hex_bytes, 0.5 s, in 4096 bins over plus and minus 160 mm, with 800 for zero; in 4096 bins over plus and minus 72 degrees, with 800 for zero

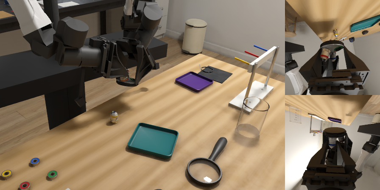R -40 390 760, 84 23 50, -53 12 84, 32. L -23 418 772, -42 51 -75, 83 -12 -55, 69. Camera 510, 3 52 85, 100 -6 0

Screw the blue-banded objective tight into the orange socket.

7DB7AD7F048F80869D91878D89680AB6580CA18369
